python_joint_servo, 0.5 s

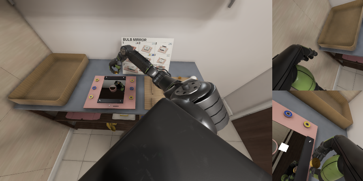R joints 39 35 -18 74 58 -71 -28, 589 -315 91, 0 0 -100, 84 54 1, 20, tips 15 29 124, 23 63 125, 6 63 125, -10 43 56, -22 42 51. L joints 114 62 -73 111 86 -97 48, 442 273 450, 0 0 -100, -100 0 0, 96, tips 15 12 123, 21 -106 124, 4 -106 125, -13 -107 122, -28 -104 102. Torso joints 461. Base. Head -44 55. Camera 75 -50 619, 41 -40 -82, -69 -72 0
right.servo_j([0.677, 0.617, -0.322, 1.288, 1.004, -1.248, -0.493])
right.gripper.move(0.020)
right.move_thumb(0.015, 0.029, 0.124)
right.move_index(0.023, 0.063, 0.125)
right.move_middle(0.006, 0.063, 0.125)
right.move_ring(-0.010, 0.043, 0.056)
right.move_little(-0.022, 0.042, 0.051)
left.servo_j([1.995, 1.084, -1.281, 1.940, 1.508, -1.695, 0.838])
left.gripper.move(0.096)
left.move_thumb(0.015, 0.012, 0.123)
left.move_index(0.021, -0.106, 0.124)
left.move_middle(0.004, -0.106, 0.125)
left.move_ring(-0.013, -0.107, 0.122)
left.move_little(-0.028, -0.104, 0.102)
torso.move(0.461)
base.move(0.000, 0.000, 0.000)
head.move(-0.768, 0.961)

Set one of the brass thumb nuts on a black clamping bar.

right.servo_j([0.991, 0.377, -0.434, 0.725, 1.080, -1.226, -0.958])
right.gripper.move(0.005)
right.move_thumb(0.016, 0.040, 0.121)
right.move_index(0.022, 0.058, 0.124)
right.move_middle(0.006, 0.058, 0.123)
right.move_little(-0.021, 0.041, 0.051)
left.servo_j([1.996, 1.086, -1.280, 1.943, 1.510, -1.696, 0.840])
head.move(-0.765, 0.961)
